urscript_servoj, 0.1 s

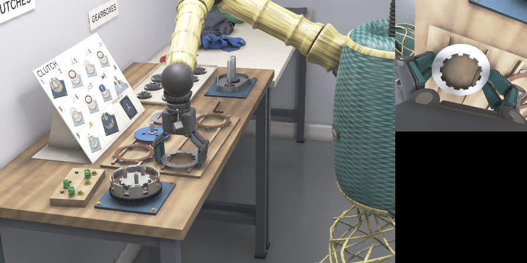R joints 119 27 64 113 110 70 9, 633 9 20, 0 0 -100, 93 -37 0, 109. Torso joints 485. Base. Camera 714 1639 793, -7 -92 -39, -100 9 -3
servoj([2.0844, 0.4670, 1.1169, 1.9783, 1.9272, 1.2226, 0.1560])
rq_move(8)
set_torso([0.485])
set_base([0.000, 0.000, 0.0000])

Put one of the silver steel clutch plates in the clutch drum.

servoj([2.0979, 0.4701, 1.1276, 1.9721, 1.9456, 1.2388, 0.1466])
rq_move(29)
set_base([0.000, 0.000, 0.0005])
